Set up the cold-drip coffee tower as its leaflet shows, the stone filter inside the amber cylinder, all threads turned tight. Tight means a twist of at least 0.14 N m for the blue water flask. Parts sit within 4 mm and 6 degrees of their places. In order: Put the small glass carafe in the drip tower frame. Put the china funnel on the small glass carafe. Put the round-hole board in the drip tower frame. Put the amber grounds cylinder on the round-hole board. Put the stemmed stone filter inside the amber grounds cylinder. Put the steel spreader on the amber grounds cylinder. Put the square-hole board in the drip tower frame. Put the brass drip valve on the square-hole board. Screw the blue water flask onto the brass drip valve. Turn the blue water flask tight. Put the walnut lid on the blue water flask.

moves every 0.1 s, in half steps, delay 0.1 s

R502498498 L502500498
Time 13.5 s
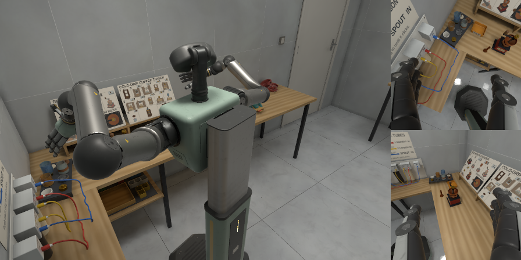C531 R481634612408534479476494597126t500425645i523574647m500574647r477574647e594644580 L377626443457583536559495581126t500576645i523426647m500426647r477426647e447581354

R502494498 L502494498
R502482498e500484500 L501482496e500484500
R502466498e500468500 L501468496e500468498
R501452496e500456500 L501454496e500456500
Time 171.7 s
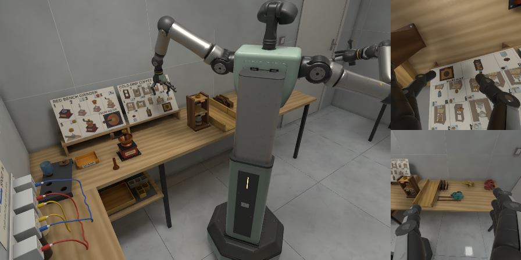C531 R707608631443534575578494562126t500425645i523574647m500574647r477574647e724618514 L430665652498599514402501479073t500546645i523398629m500456647r477398629e459548587

B466555540
B464557541
B463559543
B463560544
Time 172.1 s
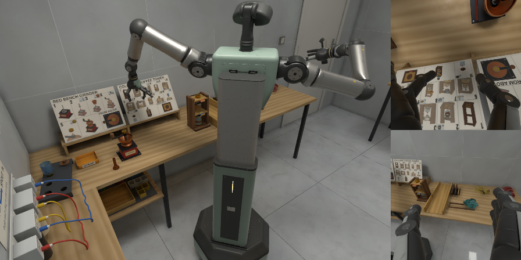C531 R667608639435534568570494571126t500425645i523574647m500574647r477574647e698618525 L390665627497599514406501467073t500546645i523398629m500456647r477398629e427548566

B464559543
B463559543
B465557541
B468552538
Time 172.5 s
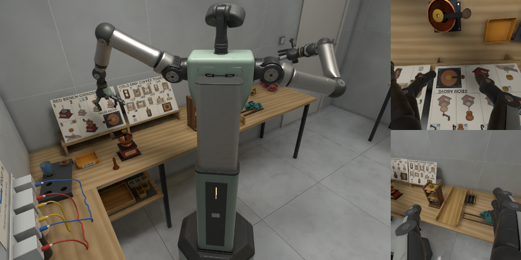C531 R623608643426534558560494580126t500425645i523574647m500574647r477574647e669618534 L350665594495599513411501455073t500546645i523398629m500456647r477398629e395548538

B469550536
B472546533
L504496498 B476539528
B479534525
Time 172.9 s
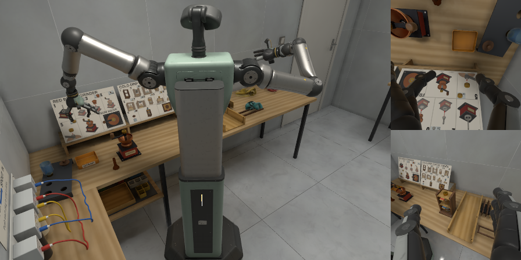C531 R586607641421534550551494586126t500425645i523574647m500574647r477574647e644618538 L320666563494599513416502446073t500546645i523398629m500456647r477398629e371548513

B484528520
B488521515
B492514510
hold
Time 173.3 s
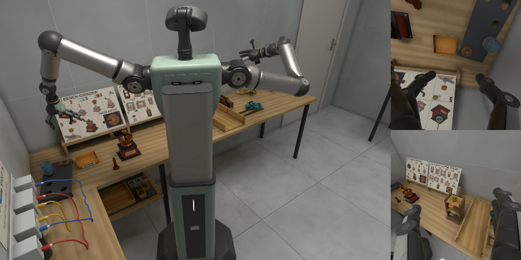C531 R565607639418534545546494589126t500425645i523574647m500574647r477574647e630618540 L305666544493599512420502441073t500546645i523398629m500456647r477398629e359548497

hold
hold
hold
hold
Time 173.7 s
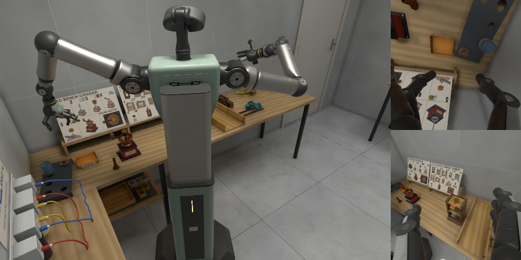C531 R564608639417534544545494589126t500425645i523574647m500574647r477574647e628618540 L304665542492599512420501440073t500546645i523398629m500456647r477398629e357548495

hold
hold
hold
hold
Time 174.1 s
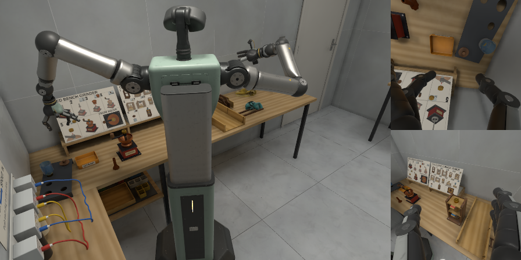C531 R563607638417534544545494589126t500425645i523574647m500574647r477574647e628618540 L303665542493599512420501440073t500546645i523398629m500456647r477398629e357548495

hold
L491514491
L477532481498500498500
L464554470496498497500
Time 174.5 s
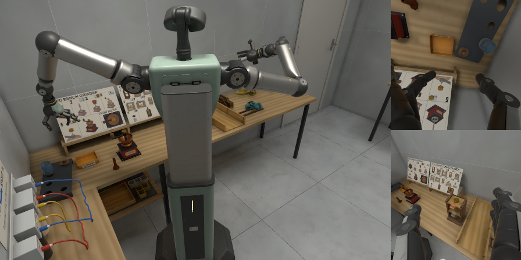C531 R564608639417534544545494589126t500425645i523574647m500574647r477574647e628618540 L303666541492599512420501440073t500546645i523398629m500456647r477398629e357549495

L453568462494498497500
L448578458493498495500
L446582454493498495500
L446582454494498497500
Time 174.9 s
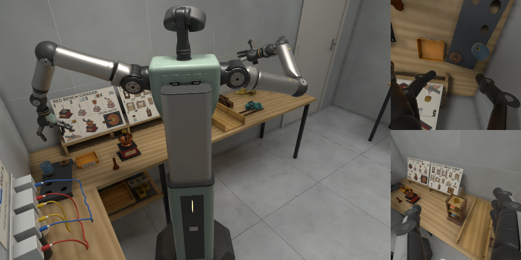C531 R564608639417534544545494589126t500425645i523574647m500574647r477574647e628618540 L293680534496600508421501439073t500546645i523398629m500456647r477398629e350560500

L446582454494498497500
L450574458494498497500
L457564465496498499500
L468548474496498501500
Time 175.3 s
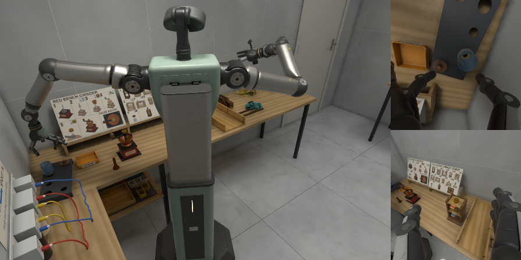C531 R563608639417534544545494589126t500425645i523574647m500574647r477574647e628618540 L281698525500600503422501438073t500546645i523398629m500456647r477398629e343579507

L482530482496500501500
L493512489498500500500
hold
hold
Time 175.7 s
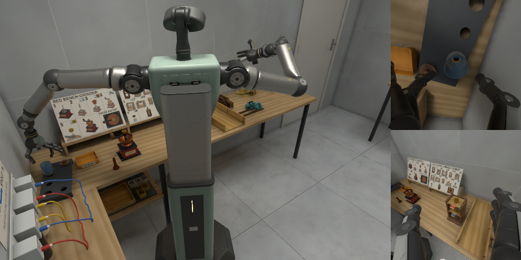C531 R563608639417534544545494589126t500425645i523574647m500574647r477574647e628618540 L276706521501600500422501437073t500546645i523398629m500456647r477398629e342590511

hold
hold
hold
L500516500
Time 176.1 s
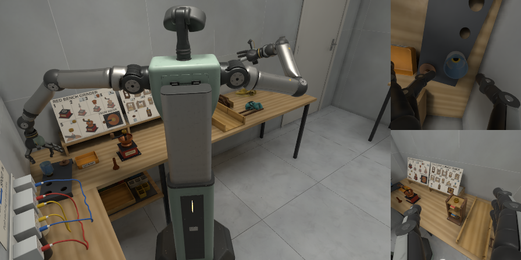C531 R564608639417534544545494589126t500425645i523574647m500574647r477574647e628618540 L276706521500600500422500437073t500546645i523398629m500456647r477398629e342590510

L500532500
L502540500
L500540498t500498500m500502500
L502536498t500495500m500505500
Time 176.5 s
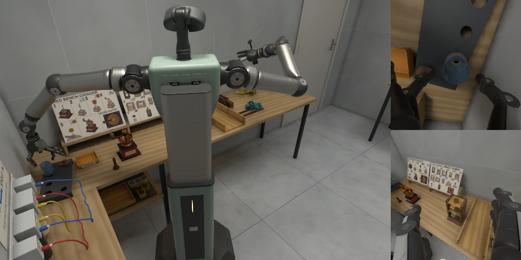C531 R563608639417534544545494589126t500425645i523574647m500574647r477574647e628618540 L276713522500600501422501437073t500546645i523398629m500456647r477398629e341596512

L502526498t500491500m500509500
L502512498t500489500m500511500
L502504500t500499500m500503500
Lt500495499i500503502m500508499r500502502
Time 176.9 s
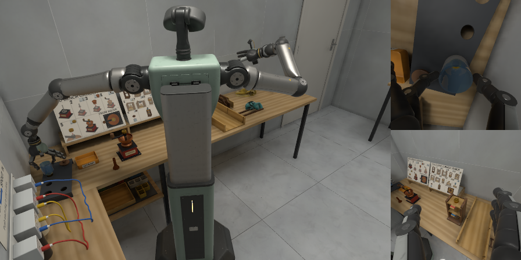C531 R563608639417534544545494589126t500425645i523574647m500574647r477574647e628618540 L276718521500600500422501437056t500538645i523398629m500464647r477398629e342602513

Lt500492499i500505504m500513498r500505504
Lt500489498i500506505m500516497r500506505
Lt500488498i500506505m500515497r500506505
Li500506505m500515497r500506505
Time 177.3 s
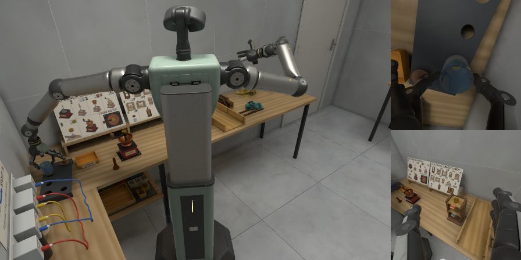C531 R563608639417534544545494589126t500425645i523574647m500574647r477574647e628618540 L276718522500600500422501437052t500537645i523402633m500467646r477402633e342602513

Li500507505r500507505
Li500507504r500507504
Li500507504r500507504
L504496498i500507504r500507504
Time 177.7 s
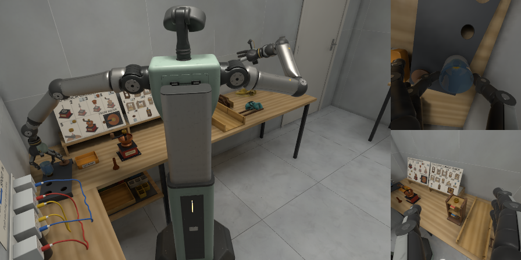C531 R563608639417534544545494589126t500425645i523574647m500574647r477574647e628618540 L276718522500600501422501437052t500536645i523411639m500467646r477410639e342602513

Li500506503r500507504
L501496496i500506503r500507504
Li500505503r500506503
Lr500505503
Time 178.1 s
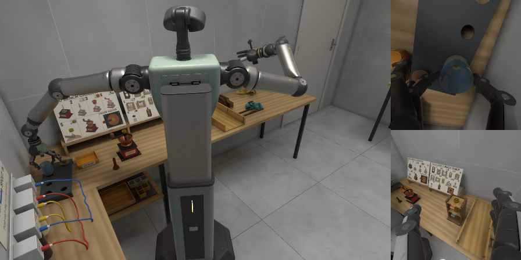C531 R563608639417534544545494589126t500425645i523574647m500574647r477574647e628618540 L276718521500600501422500437052t500536645i523418642m500467646r477418643e342601513

Li500504502
L504484498
L503462496
L507430489
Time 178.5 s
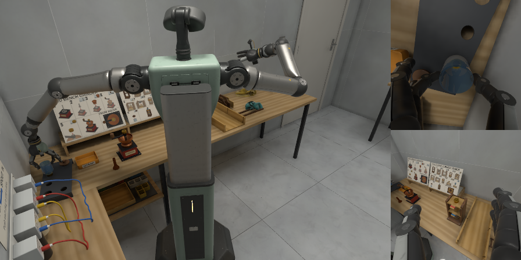C531 R563608639417534544545494589126t500425645i523574647m500574647r477574647e628618540 L276716521500600500422500437052t500536645i523422645m500467646r477422645e342600513

L518404480
L525386473
L528382470
L526376468
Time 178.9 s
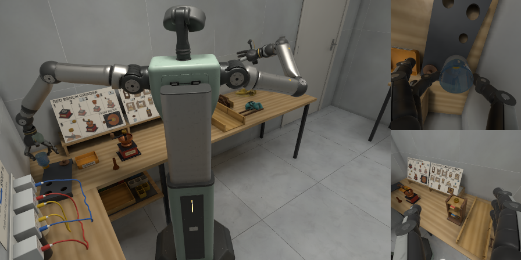C531 R563608639417534544545494589126t500425645i523574647m500574647r477574647e628618540 L279696517500600500422500437052t500536645i523422645m500467646r477422645e343580508

L526376470
L525382473
L523390473
L519408477
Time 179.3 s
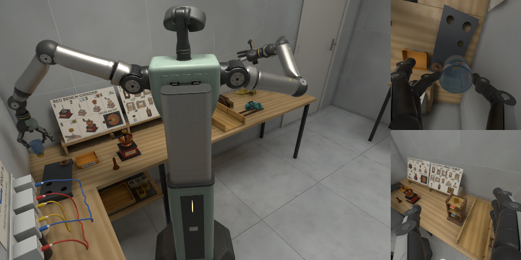C531 R564608639417534544545494589126t500425645i523574647m500574647r477574647e628618540 L285670511499600500422500437052t500536645i523422645m500467646r477422645e350557502

L514436484
L507462489
L501484494
hold
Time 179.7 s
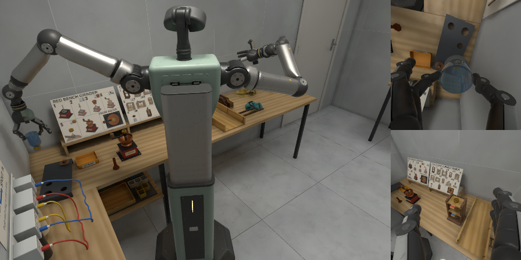C531 R564608639417534544545494589126t500425645i523574647m500574647r477574647e628618540 L287658508500600500422500437052t500536645i523422645m500467646r477422645e357547500

hold
hold
hold
hold
B503495499
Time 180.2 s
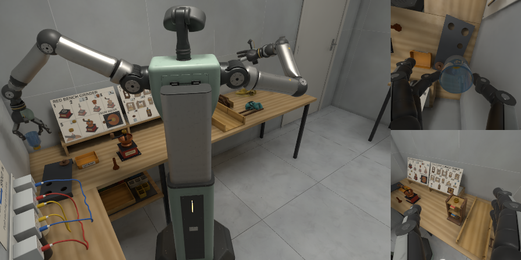C531 R563608639417534544545494589126t500425645i523574647m500574647r477574647e628618540 L287658508500600500422500437052t500536645i523422645m500467646r477422645e357547500

B509487496
B516477493
B521468491
B526459489
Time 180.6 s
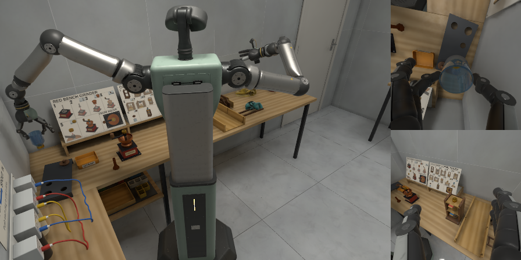C531 R568607640418535546546493588126t500425645i523574647m500574647r477574647e634618542 L291659513501600501422501438052t500536645i523422645m500467646r477422645e362547505

B531453487
B534449485
B536446485
B536445485
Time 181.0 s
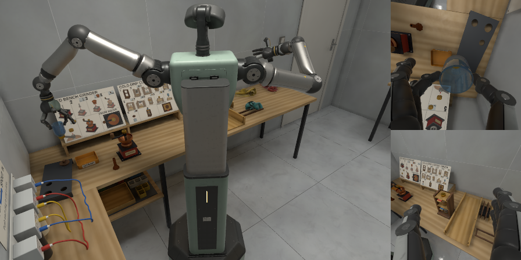C531 R594608652420534549550494587126t500425645i523574647m500574647r477574647e654618551 L312658536500600501419500441052t500536645i523422645m500467646r477422645e381546524

B536445484
B534447485
B531452487
B527458488
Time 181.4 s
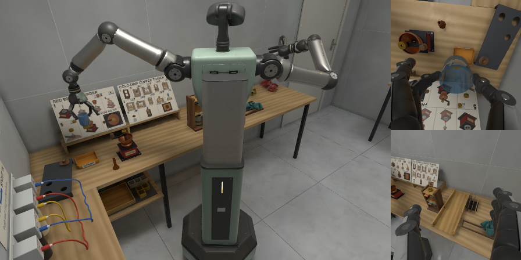C531 R624608665422534552554494584126t500425645i523574647m500574647r477574647e678618560 L336658561500600500417500445052t500536645i523422645m500467646r477422645e404547546

B523465489
B518473492
B511483495
B505492498
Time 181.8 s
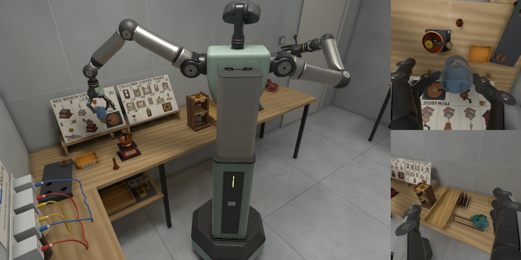C531 R645608672423534554556494583126t500425645i523574647m500574647r477574647e695618565 L354658577500600500415500447052t500536645i523422645m500467646r477422645e421547560

B504495498
L495502495 B509490497
B517481494
B524473491
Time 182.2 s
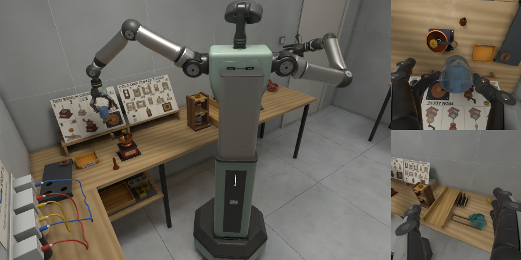C531 R647607672424534555557493582126t500425645i523574647m500574647r477574647e699618566 L356659580501600501414501448052t500536645i523422645m500467646r477422645e425547563

B531465488
B536458487
B539454486
B541451484
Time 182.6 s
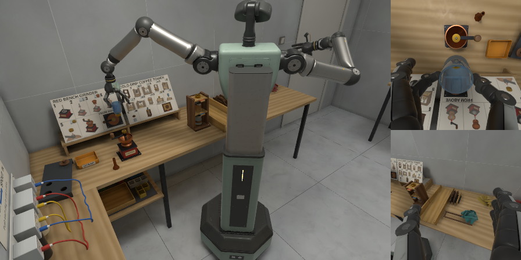C531 R668608682426534558560494580126t500425645i523574647m500574647r477574647e715618573 L374658599500600500413500451052t500536645i523422645m500467646r477422645e441546579

B542451484
B542452484
B542452484
B538455485
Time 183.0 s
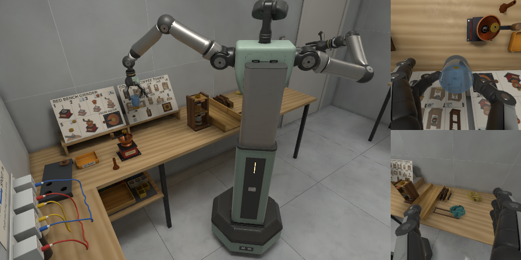C531 R696608693429534561563494577126t500425645i523574647m500574647r477574647e738618582 L398659624500600500411500455052t500536645i523422645m500467646r477422645e465547601

B533461487
B529466489
B522474492
B515482494
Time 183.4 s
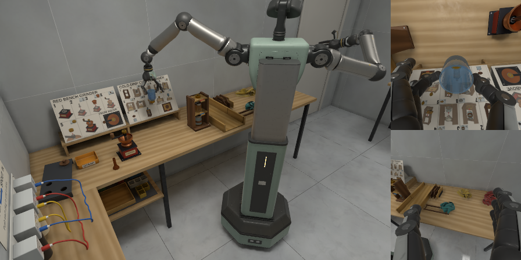C531 R722608701431534564566494575126t500425645i523574647m500574647r477574647e758618589 L421658645500600500409500459052t500536645i523422645m500467646r477422645e485547619

B508491497
hold
hold
hold
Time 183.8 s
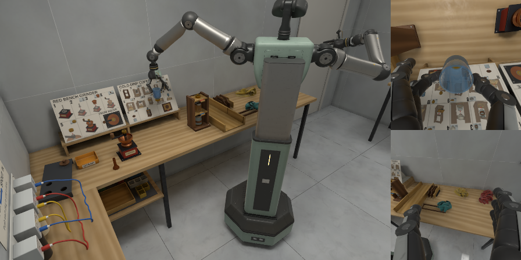C531 R728608703432534565567494574126t500425645i523574647m500574647r477574647e764618590 L427658650500600500408500460052t500536645i523422645m500467646r477422645e491547623

hold
hold
hold
hold
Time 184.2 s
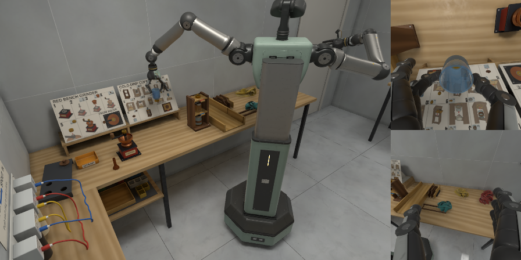C531 R727608703432534565567494574126t500425645i523574647m500574647r477574647e764618590 L426659649500600500408500460052t500536645i523422645m500467646r477422645e491547623

hold
hold
L504498498500498500500
L523496505500486500500
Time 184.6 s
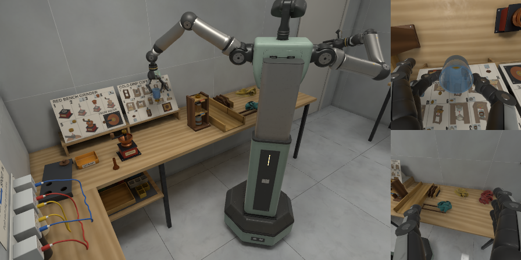C531 R727608703432534565567494574126t500425645i523574647m500574647r477574647e764618590 L426658649500600500408500460052t500536645i523422645m500467646r477422645e491547623

L544492513500472500500
L571490521500454500500
L590488527500440500500
L603488529500432500500
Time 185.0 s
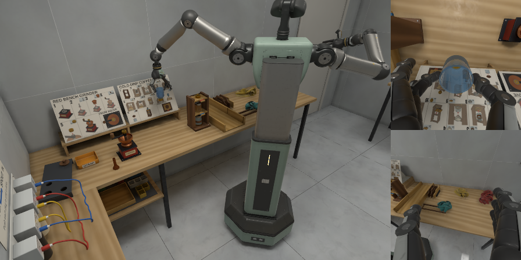C531 R727608703432534565567494574126t500425645i523574647m500574647r477574647e764618590 L435658652500600500419500442052t500536645i523422645m500467646r477422645e494543619

L607488533502428500500
L607488533502428498500
L605488533500428498500
L605490533500428498500
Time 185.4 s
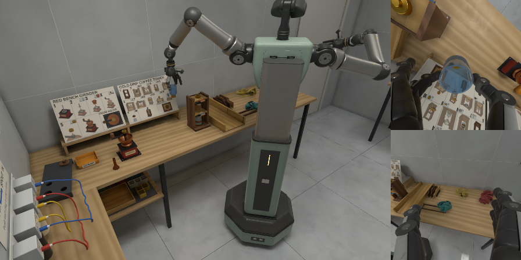C531 R728608703432534565567494574126t500425645i523574647m500574647r477574647e764618590 L458656659500600501460501409052t500536645i523422645m500467646r477422645e497540609

L607488535500426498500e502502482
L607488533500426498500e499504490
L605490531502428498500e496508497
L599492532502432500500e486516504
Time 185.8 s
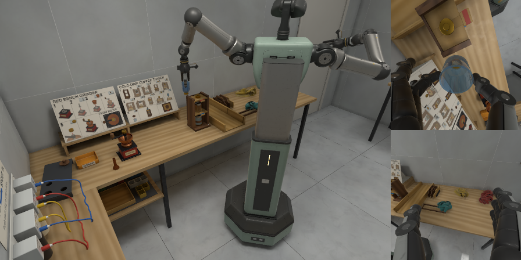C531 R728608703432534565567494574126t500425645i523574647m500574647r477574647e764618590 L481654667500600501513501401052t500536645i523422645m500467646r477422645e497540605

L586494529500438500500e471538508
L554508525500458498500e466544516
L519520522500480498500
L502516512
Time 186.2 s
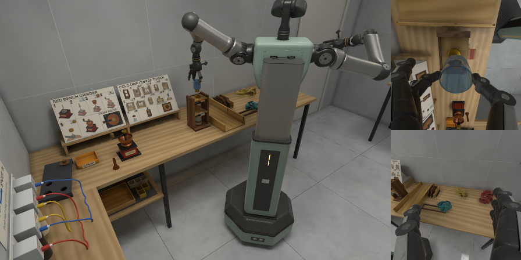C531 R728608703432534565567494574126t500425645i523574647m500574647r477574647e764618590 L499654673500600502553501415052t500536645i523422645m500467646r477422645e493547606

L498506502
L500498498502500500500
hold
L499498496500498500500
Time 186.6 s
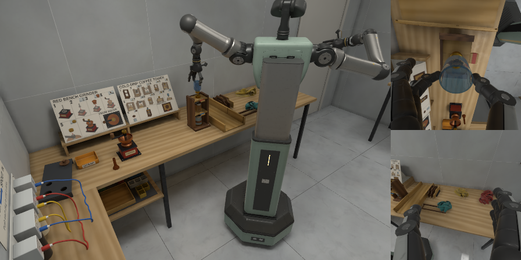C531 R727608703432534565567494574126t500425645i523574647m500574647r477574647e764618590 L499656675500600502556501417052t500536645i523422645m500467646r477422645e491548609

L500500498500494500500
L500502498500488500500
L500502498500482498500
L499502496502476498500
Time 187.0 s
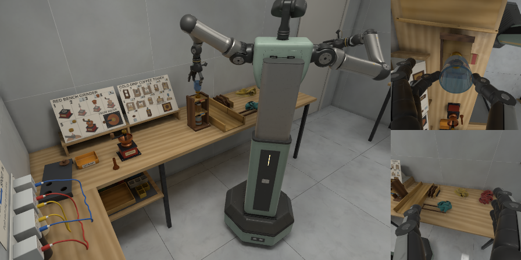C531 R728608703432534565567494574126t500425645i523574647m500574647r477574647e764618590 L500656675500600502560501420052t500536645i523422645m500467646r477422645e491549609

L499502496502474500500
L499504496500478500500
L500506498500482500500
L500508500500488500500
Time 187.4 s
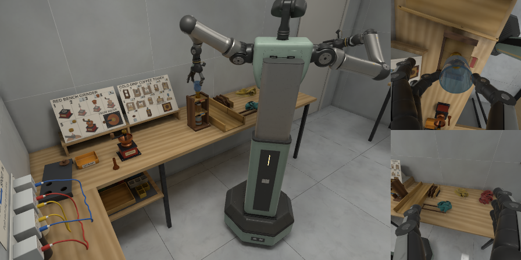C531 R728608702432534565567494574126t500425645i523574647m500574647r477574647e764618590 L500657675501600502573501432052t500536645i523422645m500467646r477422645e490550608

L500510500
L500512498
hold
hold
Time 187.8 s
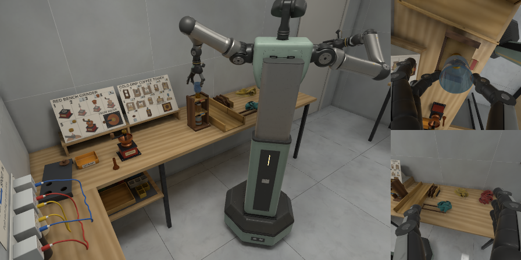C531 R728608703432534565567494574126t500425645i523574647m500574647r477574647e764618590 L500660675501600502576501436052t500536645i523422645m500467646r477422645e489551610

L499498496502500500500
hold
hold
hold
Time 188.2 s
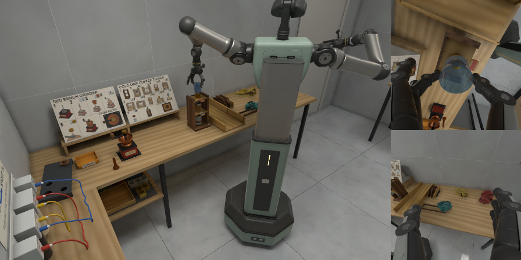C531 R728608703432534565567494574126t500425645i523574647m500574647r477574647e764618590 L500660675501600503576501436052t500536645i523422645m500467646r477422645e489551609

hold
L500500498
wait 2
L500500498500506500500
L500500498500538500500
L500500498500572502500
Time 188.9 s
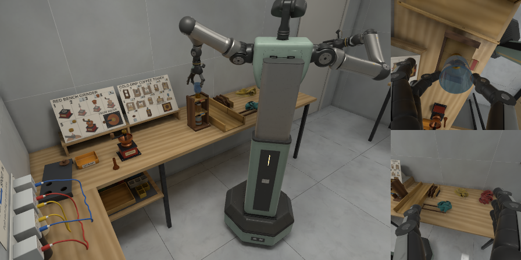C531 R728608703432534565567494574126t500425645i523574647m500574647r477574647e764618590 L500660675501600503573501431052t500536645i523422645m500467646r477422645e489551609

L499500496500586502500
L499500496500590502500
L500500498500592502500
L500500498502592500500
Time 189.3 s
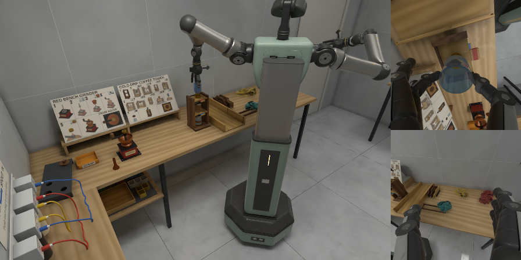C531 R728608703432534565567494574126t500425645i523574647m500574647r477574647e764618590 L500660675500600502517502401052t500536645i523422645m500467646r477422645e490549610

L498500498502592500500
L498500496500592502500
L499500496500590502500
L500500498502592502500
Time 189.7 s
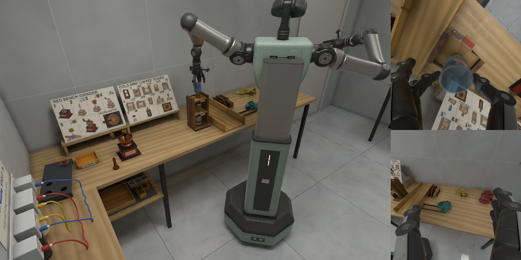C531 R728608703432534565567494574126t500425645i523574647m500574647r477574647e764618590 L500660675501600502451502413052t500536645i523422645m500467646r477422645e492547611

L500500498502590502500
L498500496500590502500
L498500498500590502500
L498500498500590502500
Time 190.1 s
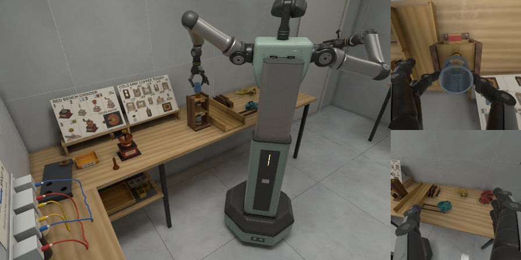C531 R728608703432534565567494574126t500425645i523574647m500574647r477574647e764618590 L500660675501600502407501464052t500536645i523422645m500467646r477422645e493545612

L500500498502592502500
L500500498502592502500
L498500496500592502500
L498500498500590502500
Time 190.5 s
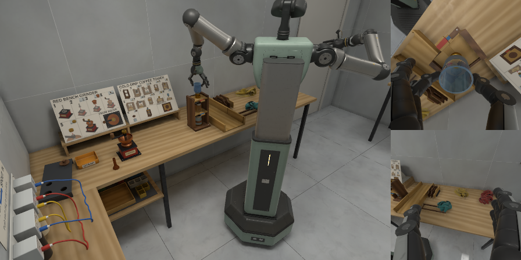C531 R728608703432534565567494574126t500425645i523574647m500574647r477574647e764618590 L500660675501600503405500532052t500536645i523422645m500467646r477422645e495542613

L498500498502590502500
L498500498502590502500
L498500498500590502500
L498500498500590502500
